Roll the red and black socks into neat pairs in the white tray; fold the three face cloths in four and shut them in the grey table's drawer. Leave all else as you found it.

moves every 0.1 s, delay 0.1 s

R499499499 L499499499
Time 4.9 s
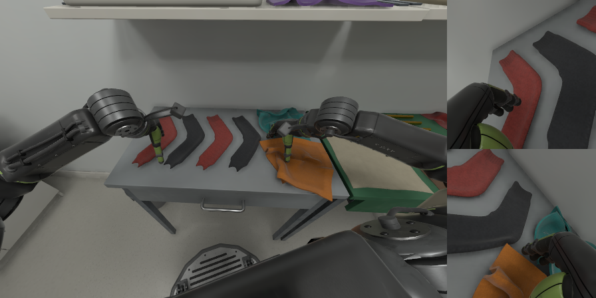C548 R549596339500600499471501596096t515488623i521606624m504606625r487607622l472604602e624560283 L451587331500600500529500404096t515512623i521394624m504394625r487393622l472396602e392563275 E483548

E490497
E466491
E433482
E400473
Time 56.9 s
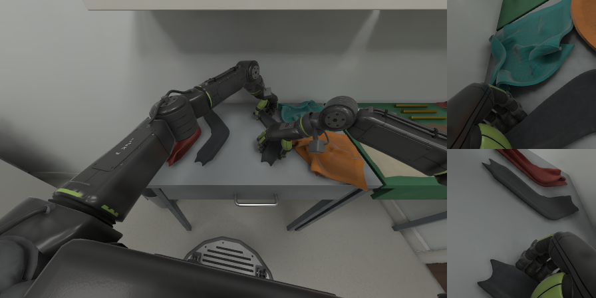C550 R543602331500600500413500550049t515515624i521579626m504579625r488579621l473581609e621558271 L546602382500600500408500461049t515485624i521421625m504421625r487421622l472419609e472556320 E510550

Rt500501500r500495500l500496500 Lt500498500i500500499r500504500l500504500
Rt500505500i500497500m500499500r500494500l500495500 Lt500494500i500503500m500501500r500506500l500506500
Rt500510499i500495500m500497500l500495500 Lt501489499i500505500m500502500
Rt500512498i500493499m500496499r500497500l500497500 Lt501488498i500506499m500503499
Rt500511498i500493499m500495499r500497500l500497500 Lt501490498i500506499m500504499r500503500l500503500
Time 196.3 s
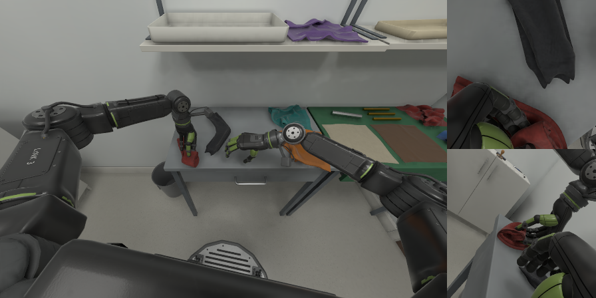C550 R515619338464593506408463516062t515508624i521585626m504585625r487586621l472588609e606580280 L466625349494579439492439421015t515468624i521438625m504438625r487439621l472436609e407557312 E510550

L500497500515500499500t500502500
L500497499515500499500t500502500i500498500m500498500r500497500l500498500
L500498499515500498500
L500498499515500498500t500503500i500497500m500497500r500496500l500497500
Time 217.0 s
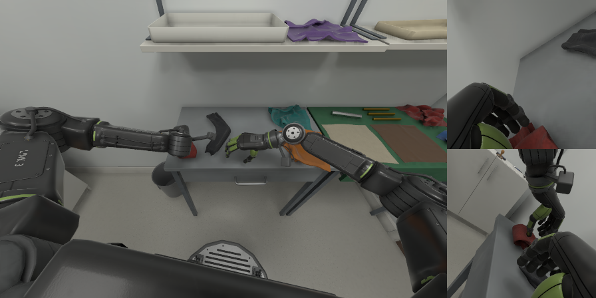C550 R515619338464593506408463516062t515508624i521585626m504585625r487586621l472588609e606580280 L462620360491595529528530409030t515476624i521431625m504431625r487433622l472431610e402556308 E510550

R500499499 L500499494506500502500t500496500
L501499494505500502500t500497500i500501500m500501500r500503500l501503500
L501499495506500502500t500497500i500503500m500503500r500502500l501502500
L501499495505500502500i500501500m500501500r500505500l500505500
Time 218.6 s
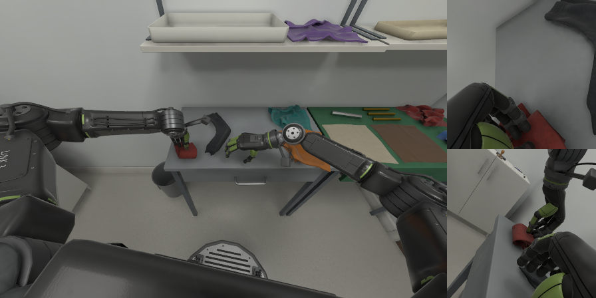C550 R515619338464593506408463516062t515508624i521585626m504585625r487586621l472588609e606580280 L461622357504599487529486405008t515463623i521440625m504440625r487444622l472441610e399552306 E510550

L499501501485500496500t500499500i500501500m500500499r500498500l500499500
L500500501485500496500t500506501i500497500m500497500r500494500l500495500
L500500500486500496500t500510502i500495501m500495501r500492500l500493500
L499500500487500496500t500511502i500493501m500493501r500491500l501493500
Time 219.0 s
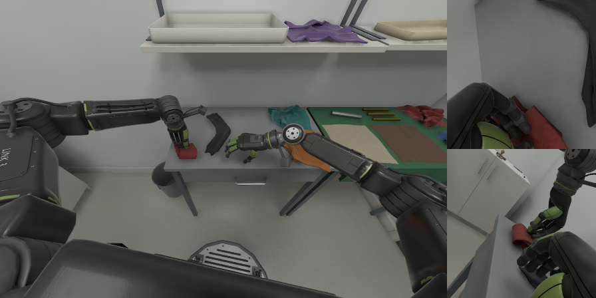C550 R515619338464593506408463516062t515508624i521585626m504585625r487586621l472588609e606580280 L461622356510593465528463411012t515465623i521439625m504438625r487439622l472437610e400551308 E510550

L500500499490500496500l500494500
L501500498493500497500t500506500i500495500m500495500r500495500l500494500
L501500497
L501499495501500501500t500505500i500496500m500496500r500496500l500495500
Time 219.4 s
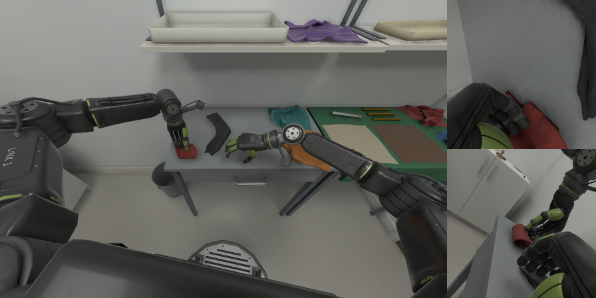C550 R515619338464593506408463516062t515508624i521585626m504585625r487586621l472588609e606580280 L461623356514588455526452416027t515474624i521432625m504432625r487432622l472430610e402552308 E510550

L501499492505500502500i500497500
L502499489508501503500t500505500i500496500m500496500r500496500l500496500
L503499487508501503500t500503500
L504499487507501502500t500504500i500496500m500497500r500496500l500497500
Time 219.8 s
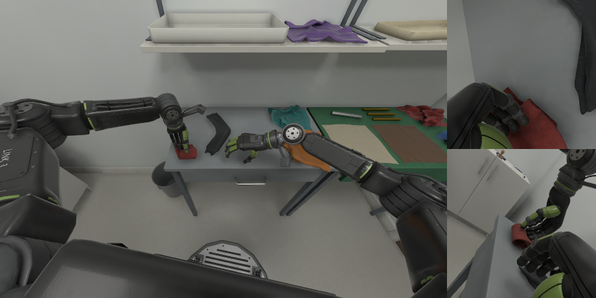C550 R515619338464593506408463516062t515508624i521585626m504585625r487586621l472588609e606580280 L462623352511592463527461412036t515479624i521428625m504428625r487428622l472425610e399552307 E510550

L503499488506501502500t500502500m500498500
L503499488506501502500t500503500i500496500m500497500r500496500l500497500
L504499487506501501500
L504500487505501501500t500504500i500497500m500497500r500497500l500496500e497498499
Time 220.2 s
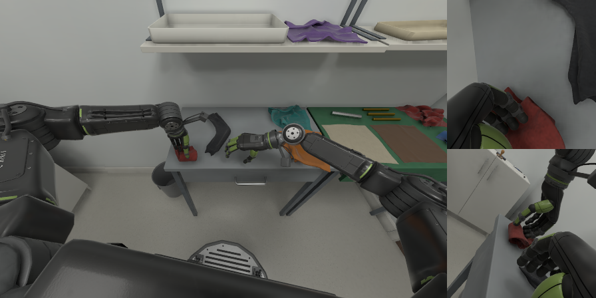C550 R515619338464593506408463516062t515508624i521585626m504585625r487586621l472588609e606580280 L463623348508596472526471408042t515482624i521424625m504424625r487423622l472422610e397552305 E510550

L503500487505501502500t500503500
L503499487505501502500t500503500i500497500m500497500r500497500l500497500
L503499487505501501500t500502500i500498500
L503500488505501501500t500503500i500497500m500497500r500497500l500497500
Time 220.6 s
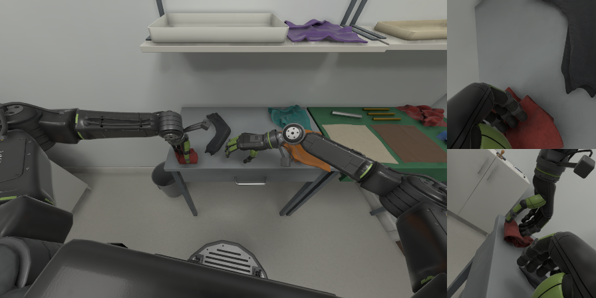C550 R515619338464593506408463516062t515508624i521585626m504585625r487586621l472588609e606580280 L464623343505598479525478406049t515485624i521421625m504421625r487421622l472419610e397552305 E510550

L503501488506501502500
L503501488507501502500
L503502489510501503500
L501503492513500504500
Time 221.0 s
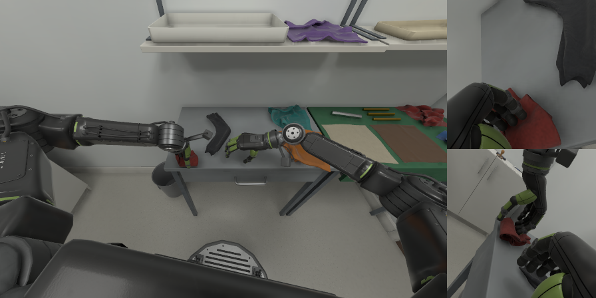C550 R515619338464593506408463516062t515508624i521585626m504585625r487586621l472588609e606580280 L465624339502600490524490404053t515487624i521419625m504419625r487419622l472416610e397553305 E510550

L501503495515500504500
L501503496515500504500t500501500i500499500m500499500r500499500l500499500e510507507
L501503496515500504500
L501503497515500504500t500502500i500498500m500498500r500498500l500498500
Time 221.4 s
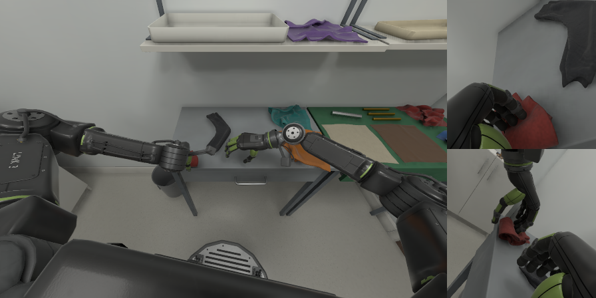C550 R515619338464593506408463516062t515508624i521585626m504585625r487586621l472588609e606580280 L465625338496599513524514404054t515487624i521419625m504419625r487418622l472415610e400556307 E510550

L501504497515500504500
L501505497515500504500t500503500i500497500m500497500r500497500l500498500
L501505496515500504500
L501505496516500504500t500504500i500496500m500496500r500496500l501497500
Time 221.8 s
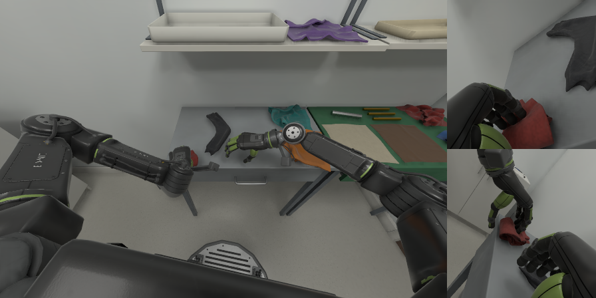C550 R515619338464593506408463516062t515508624i521585626m504585625r487586621l472588609e606580280 L465627338491593535523536410059t515490624i521416625m504416625r487415622l472413610e406563310 E510550

L501505497515500504500
L501505498514500503500
L500503498509500502500
hold
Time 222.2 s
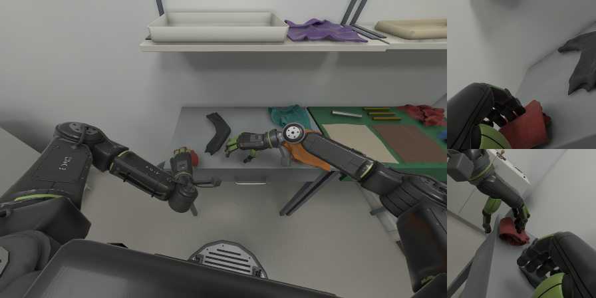C550 R515619338464593506408463516062t515508624i521585626m504585625r487586621l472588609e606580280 L465629337487584552521554418065t515493624i521413625m504413625r487413622l473413610e411570312 E510550

hold
hold
L499495503493500498500t500498500i500501500r500505500l499502500
L499492505487500497500t500499500l499502499
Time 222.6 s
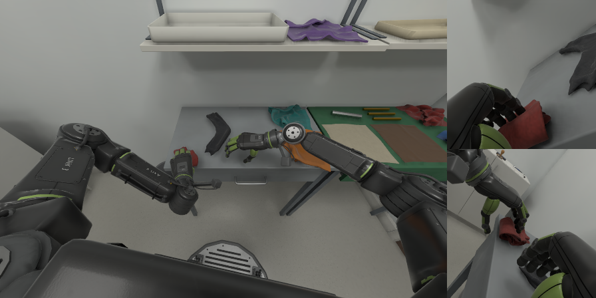C550 R515619338464593506408463516062t515508624i521585626m504585625r487586621l472588609e606580280 L465628338487586549521550416064t515493624i521413625m504413625r487413622l473414610e410568312 E510550

L498492506488500497500t501495500i500503500m500501500r500505500l499503499
L499494506491500498500t500496500i500505500m500505500l500499499
L499497506495500499500l500500499
L499499504498500499500t500496500i500505500m500505500r500503500l500503500
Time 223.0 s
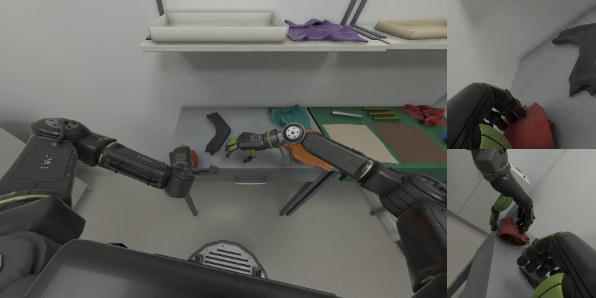C550 R515619338464593506408463516062t515508624i521585626m504585625r487586621l472588609e606580280 L465627340490593536523537410056t515488624i521418625m504417625r487418622l473415609e405563310 E510550

L499499503t500499500i500501500m501500500r500504500l500505500
L499499502t500494500i500503500m500501500r500505500l500505500
L499499502501500501500t500499500i500501500r500504500l500504500
L500499502502500501500t500495500i500503500m500502500
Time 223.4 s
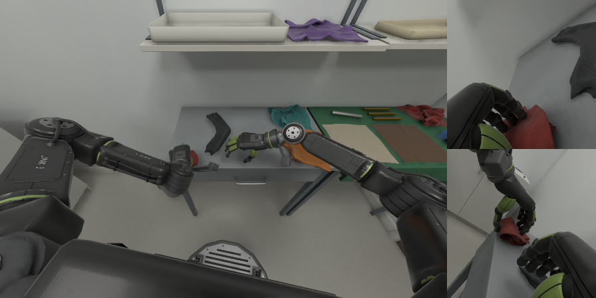C550 R515619338464593506408463516062t515508624i521585626m504585625r487586621l472588609e606580280 L464627342490593536523537410051t515486624i521421625m504419625r487423622l473421609e404563309 E510550

L500500502t500491499i500505500m500504500r500502500l500502500
L499500502502500500500
L499500503503500501500i500504500r500502500l500502500
L498501503504500501500t501489499i500503500m500502500r500503500l500503500
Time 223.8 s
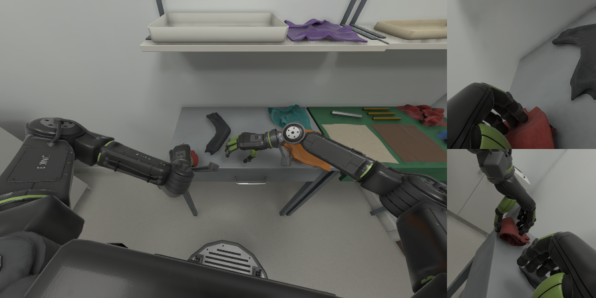C550 R515619338464593506408463516062t515508624i521585626m504585625r487586621l472588609e606580281 L464627343490592538522539411048t514487624i521425625m504422625r487425622l472423609e404563310 E510550

L498501503t501489499
hold
Lm500502499r500501500l500501500
Lr500501500
Lt501488499m500501500l500501500
hold
Lr500501500
hold
L498500505498498499500i500501500m500501500
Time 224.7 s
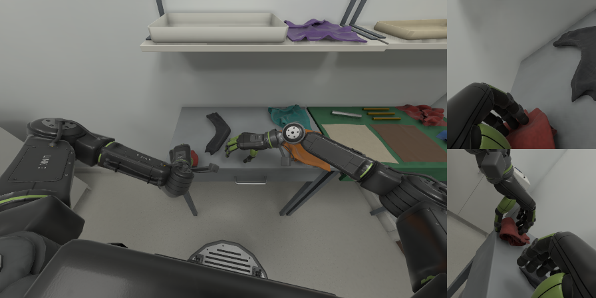C550 R515619339464593506408463516062t515508624i521585626m504585625r487586621l472588609e606580281 L464626343490592539522540411047t514487624i521427625m504425625r487429622l472427609e404564310 E510550

L497498507491496498500
L497495508488495497500t502487499l500501500e496486499
L498493508487495496500t502485499i500502500m500501500r500501500
L499494505485496495500t501490499i500503499m500502500r500502500l500503500
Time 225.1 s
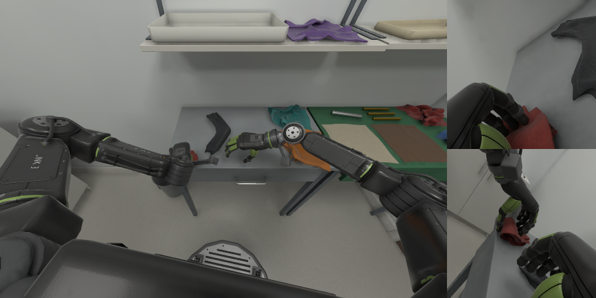C550 R515619338464593506408463516062t515508624i521585626m504585625r487586621l472588609e606580280 L464626344492596525528527408037t515479624i521428625m504426625r487429622l472427609e402559309 E510550

L498494504485496495500t500497500m500503500r500503500l500503500
L498494504486496495500i500501500r500504500l500504500
L498495505486496494500m500502500
L498496506486496494500i500501500l500502500
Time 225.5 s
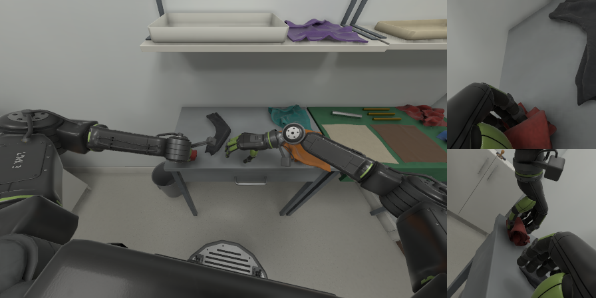C550 R515619338464593506408463516062t515508624i521585626m504585625r487586621l472588609e606580280 L463624346498600503535503406029t515474624i521431625m504428625r487433622l472431609e399555307 E510550

L498496506486496494500i500501500m500501500r500502500l500502500
L497496505486496494500m500501500
L497497505486496494500t500501500
L497497506486496494500
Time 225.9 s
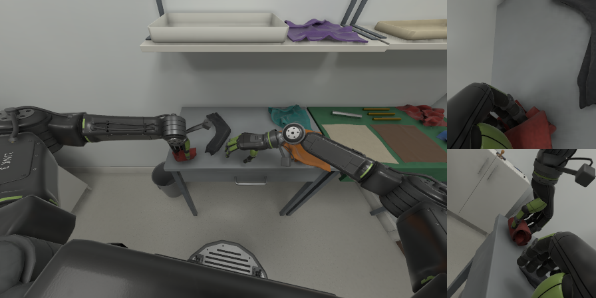C550 R515619338464593506408463516062t515508624i521585626m504585625r487586621l472588609e606580280 L462623348509597479540477411029t515474624i521431625m504430625r487435622l472433609e398554306 E510550

L496497507486497494500
L496498507486497493500
L496499506486497493500e502497502
L496499506486499493500e505499504
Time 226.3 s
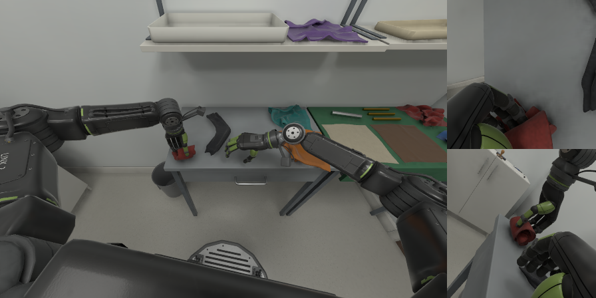C550 R515619338464593506408463516062t515508624i521585626m504585625r487586621l472588609e606580280 L461623350519590462541457419029t515475624i521432625m504430625r487435622l472433609e398553306 E510550

L496498507486500493500t500501500
L496499506486500493500
L496500506486500493500
L497500506486500493500
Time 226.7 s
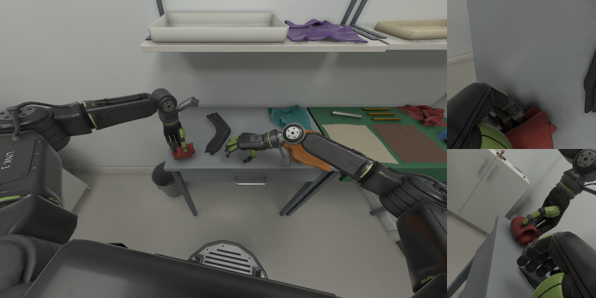C550 R515619338464593506408463516062t515508624i521585626m504585625r487586621l472588609e607580280 L460622352528578444536437431030t515476624i521432625m504430625r487435622l472433609e401555308 E510550

L497501506486500493500
L498500505490500495500
hold
hold
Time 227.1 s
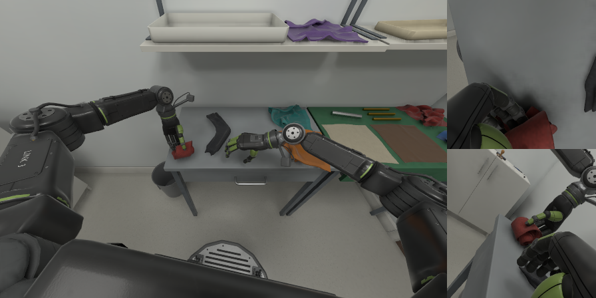C550 R515619338464593506408463516062t515508624i521585626m504585625r487586621l472588609e607580280 L459622354535564431529423443030t515476624i521432625m504430625r487435622l472433609e406558311 E510550

L500498498501500500500
hold
hold
hold
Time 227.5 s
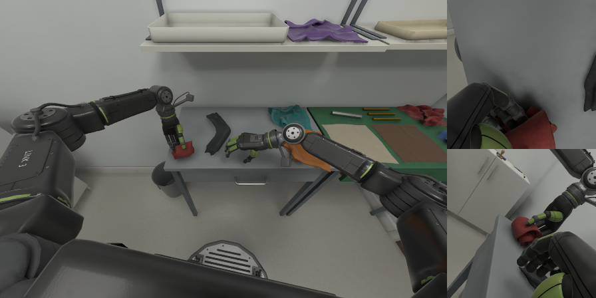C550 R515619338464593506408463516062t515508624i521585626m504585625r487586621l472588609e607580280 L459622354535564432529423443030t515476624i521432625m504430625r487435622l472433609e405558310 E510550

hold
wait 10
L499499502503500501500
L497498505505500503500
L497498507506500503500
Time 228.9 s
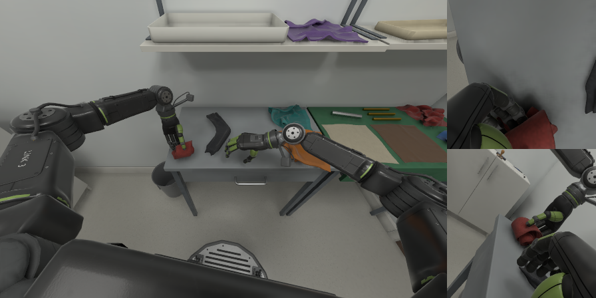C550 R515619338464593506408463516062t515508624i521585626m504585625r487586621l472588609e607580280 L458622356533567434531426440030t515476624i521432625m504430625r487435622l472433609e405557310 E510550

L497498507507500503500
L497498506507500504500
L497498506507500504500
L496498507507499503500i500499500r500498500l500498500
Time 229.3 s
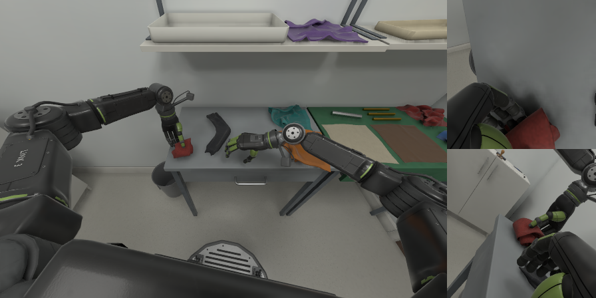C550 R515619338464593506408463516062t515508624i521585626m504585625r487586621l472588609e607580280 L456622359530575441534434433030t515476624i521432625m504430625r487435622l472433609e404556310 E510550

L496498506506500503500t500502500i500497500m500499500r500495500l500495500
L497498506506500503500i500496500m500498500r500493500l500493500
L497498506507500504500t500502500r500494500l500494500
L497497506507500504500
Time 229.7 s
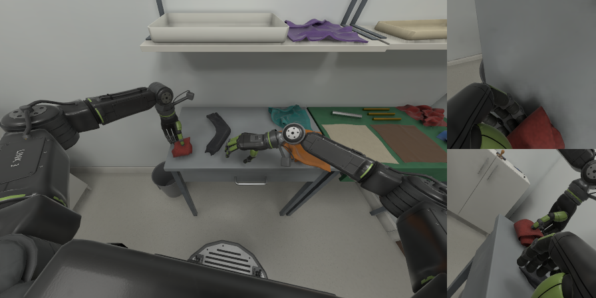C550 R515619338464593506408463516062t515508624i521585626m504585625r487586621l472588609e607580280 L454622363526582449537443427035t515478624i521428625m504428625r487429622l472427609e403555309 E510550

L497497506507500504500t500500501r500502500l500502500
L497498506508500504500t500499500r500504500l500504500
L497498506508500504500t501495500i500502500m500501500r500505500l500504500e498494499
L497497506509500504500t500499500r500499500l500499500
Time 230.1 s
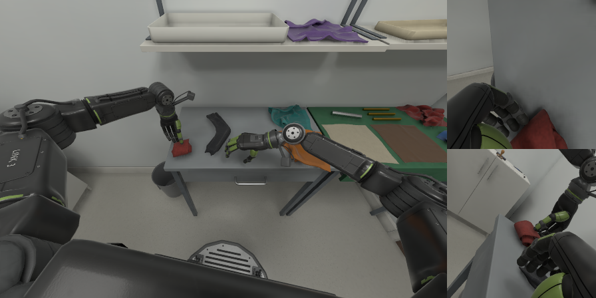C550 R515619338464593506408463516062t515508624i521585626m504585625r487586621l472588609e607580280 L453621366521588458541453421034t515477624i521428625m504428625r487431622l472429609e402553309 E510550

L497497505509500504500t500496500i500501500r500501500l501501500
L498498503506500503500t500502500r500497500l501497500
L500499500
Ll500498500
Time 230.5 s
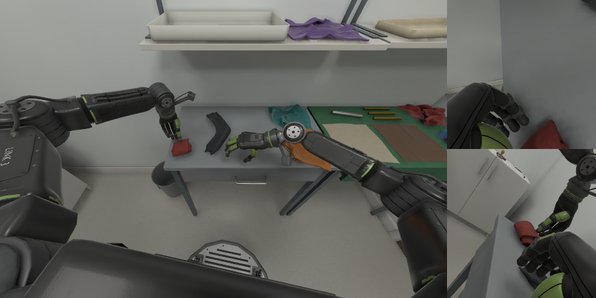C550 R515618338464593506408463516062t515508624i521585626m504585625r487586621l472588609e607579280 L452621368517593466542462418032t515476624i521429625m504429625r487430622l473427609e401551308 E510550

hold
hold
L500493499501501501500t500502500i500498500m500498500r500498500l500498500
L500489499502503501500t500505500i500496500m500496500r500496500l500495500
L500488499503504501500t500504500l500496500
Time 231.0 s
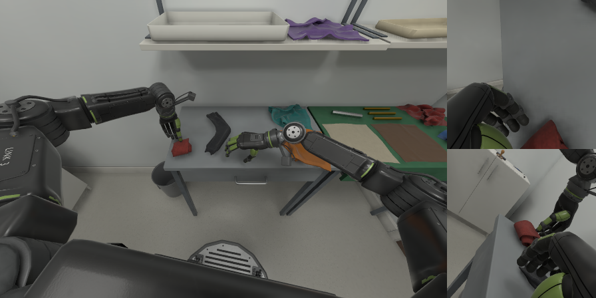C550 R515618338464593506408463516062t515508624i521585626m504585625r487586621l472588609e607579280 L452619368516593467541463417035t515478624i521428625m504428625r487428622l473426609e401551308 E510550

L501490498504504502500t500505500i500496500m500495500r500495500l500495500
L501491498504505502500m500497500
L501491498504505502500t500505500i500495500m500496500r500495500l500496500
L501491498504506502500m500497500l500497500
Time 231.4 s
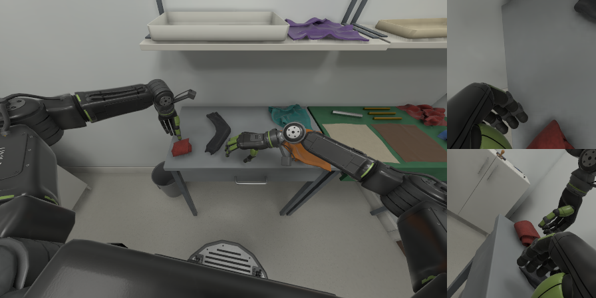C550 R515618338464593506408463516062t515508624i521585626m504585625r487586621l472588609e607579280 L451616368512595471536469412045t515483624i521423625m504423625r487423622l473420609e399549307 E510550

L501491497504508502500t500505500i500495500m500496500r500496500l500496500
L501492496505509501500m500497500
L502493496505510501500t500504500i500496500m500496500r500496500l500496500
L501493496505510501500t500503500
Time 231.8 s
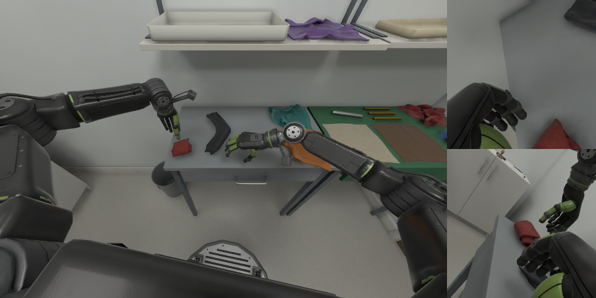C550 R515618338464593506408463516062t515508624i521585626m504585625r487586621l472588609e607579280 L452612367506597476526476407055t515488624i521418625m504419625r487418622l472416609e396548304 E510550

L501493496505511501500t500505500i500496500m500495500r500495500l500496500
L501493495505511501500
L501494495505512501500t500505500i500496500m500495500r500495500l500496499
L501494495504512500500i500497500
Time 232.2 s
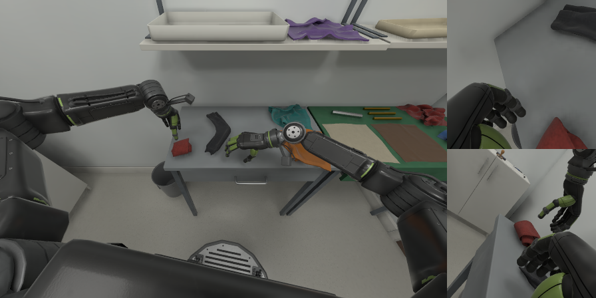C550 R515618338464593506408463516062t515508624i521585626m504585625r487586621l472588609e607579280 L452610366502599483511483402064t515493624i521414625m504414625r487413622l472411609e393548301 E510550

L501495495504512500500t500504500i500495500m500496500r500496500l500496499
L501496495504513500500
L501497495504514500500t500504500i500496500m500496500r500496500l500496498e493497492
L501497495503514499500e493498492
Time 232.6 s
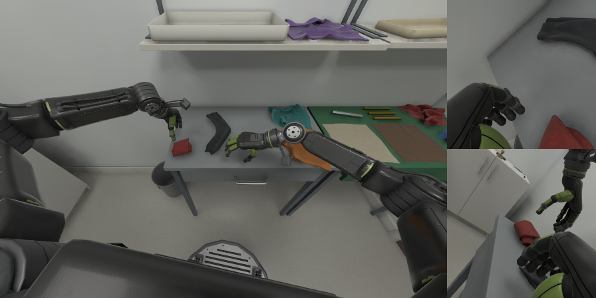C550 R515618338464593506408463516062t515508624i521585626m504585625r487586621l472588609e607579280 L452609365499599489491489401073t515497624i521409625m504409625r487409622l472407608e389548297 E510550

L501498495503514499500t500505500i500496500m500496500r501496500l500496499
L501499496503515500500l500499500
L502499496502515500500t500504500i500496500m500496500r500496500l500499500
L502499496502515499500l500498499
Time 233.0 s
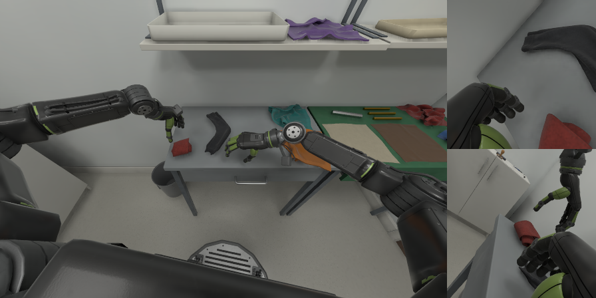C550 R515618338464593506408463516062t515508624i521585626m504585625r487586621l472588609e607579280 L452608364497600494469493405082t515502624i521405625m504405625r488405622l472404607e387549294 E510550

L501499496502515499500t500503500i500497500m500496500r500496500l500496498
L501498495502515499500
L501499495501516499500t500503500i500497500m500497500r500497500l500496498
L502499496501516499500m500498500
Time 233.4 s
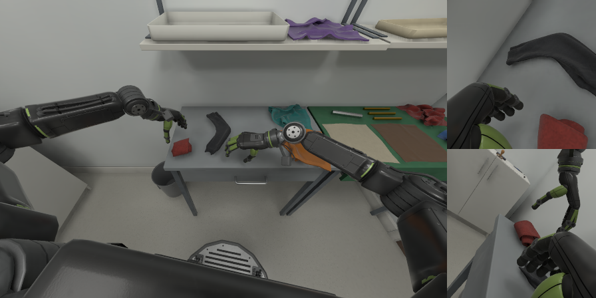C550 R515618338464593506408463516062t515508624i521585626m504585625r487586621l472588609e607579280 L452608362498600497449496414089t514505624i521401625m504401625r488401622l473402606e385550291 E510550

L502499496501516499500t501503500i500497500m500497500r500497500l499496498
L502499496501515499500
L502499496501515499500t500502500i500498500m500497500r500497500l499496498
L501500496501515500500t500501500
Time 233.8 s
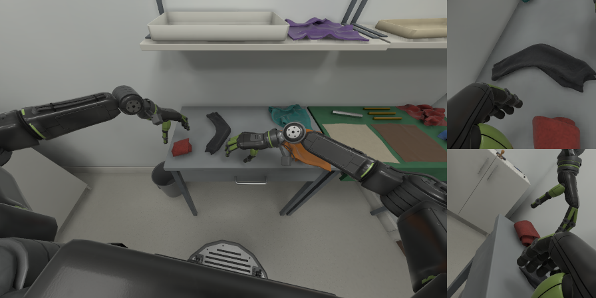C550 R515618338464593506408463516062t515508624i521585626m504585625r487586621l472588609e607579280 L453609361499600499430498429096t515509624i521398625m504398625r488398622l472400604e384551291 E510550

L501500496501516500500t500502499i500498499m500497500r500497499l500497498
Re500500500 L502499496501516499500e502499503
L502499496501516499500t500503499i500497499m500497500r500497500l500498499
L502500496500516500500
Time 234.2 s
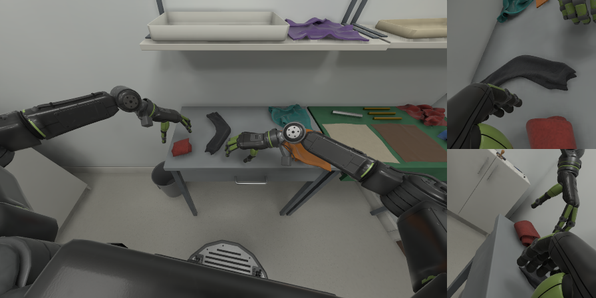C550 R515618338464593506408463516062t515508624i521585626m504585625r487586621l472588609e607579280 L454609360500600500415500447096t515510623i521396624m504395625r487395621l472399604e384551291 E510550

L502501495500515500500r500499500
L502499497500509500500
hold
hold
